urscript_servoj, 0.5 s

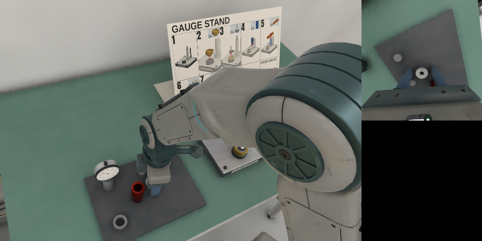R joints -10 25 -22 126 18 32 109, 455 -61 880, 0 0 -100, -72 70 0, 50. Torso joints 502. Base. Camera 280 222 1537, 28 -58 -77, -80 -58 15
servoj([-0.1820, 0.4411, -0.3897, 2.1904, 0.3101, 0.5589, 1.9038])
rq_move(139)
set_torso([0.502])
set_base([0.000, 0.000, 0.0000])

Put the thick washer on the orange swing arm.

servoj([-0.1768, 0.4402, -0.3845, 2.1953, 0.3163, 0.5474, 1.8961])
rq_move(255)
set_base([0.000, 0.000, 0.0003])
